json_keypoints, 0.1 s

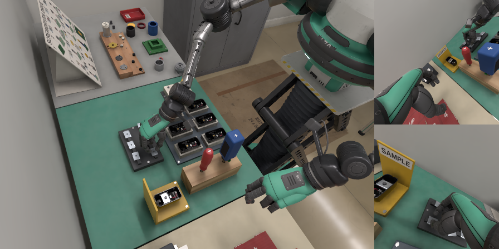R 606 -68 838, 1 16 -99, 100 -7 0, 4, tips 15 33 124, 16 60 126, 6 44 74, -10 40 66, -21 39 59. L 439 247 998, -1 -3 -100, -97 26 0, 54, tips 15 -12 124, 23 -81 125, 6 -81 126, -10 -40 66, -21 -40 59. Base. Camera 775 337 1584, -35 -49 -80, -89 45 11
{"right": {"points": [604.7, -87.3, 956.8, 594.7, -67.5, 838.2, 618.2, -69.3, 838.3], "thumb": [15.0, 33.2, 124.1], "index": [15.8, 59.9, 125.6], "middle": [6.2, 43.7, 74.4], "ring": [-9.5, 40.2, 65.7], "little": [-21.3, 39.0, 59.2]}, "left": {"points": [440.8, 250.2, 1118.1, 403.9, 256.7, 998.3, 475.1, 237.4, 998.1], "thumb": [15.1, -12.2, 124.3], "index": [23.5, -80.9, 125.1], "middle": [6.1, -81.1, 125.5], "ring": [-9.8, -39.9, 66.1], "little": [-21.0, -39.5, 59.5]}, "base": [0.0, 0.0, 0.000]}

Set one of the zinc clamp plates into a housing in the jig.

{"right": {"points": [603.6, -89.6, 951.9, 593.7, -69.8, 833.4, 617.1, -71.5, 833.5], "thumb": [15.0, 32.9, 124.8], "index": [15.7, 60.3, 125.6], "middle": [6.1, 43.7, 74.5], "ring": [-9.5, 40.2, 65.8], "little": [-21.4, 39.0, 59.4]}, "left": {"points": [440.7, 250.0, 1118.3, 403.8, 256.6, 998.5, 475.1, 237.2, 998.2], "thumb": [15.1, -11.7, 124.3], "index": [23.5, -81.1, 125.1], "little": [-20.7, -39.5, 59.6]}, "base": [0.1, -0.1, 0.000]}
